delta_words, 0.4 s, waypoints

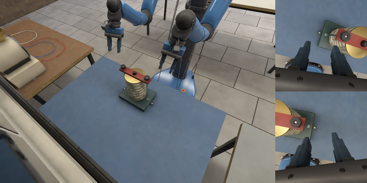R -174 478 660, -17 93 -34, -96 -8 25, 46. L 106 482 486, -28 93 -23, -88 -16 45, 46. Base. Camera 800, -6 81 59, 100 8 0

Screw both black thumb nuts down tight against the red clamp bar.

R left 1 tipaway 0 L right 15 up 1 near 1 tipnear 1 B500500500
